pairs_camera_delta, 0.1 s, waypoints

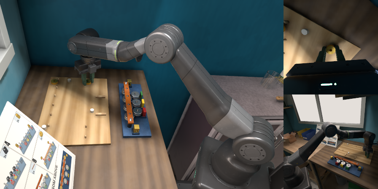R -261 -64 991, -17 75 64, 72 -35 60, 29. Base. Camera 1509, 17 -75 -64

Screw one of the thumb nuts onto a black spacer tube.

position x=+4 y=-11 z=-11 rotation rx=+0.0 ry=+0.7 rz=+0.4 grip=-28 | base forward=+1 left=-1 turn_left=+0.0
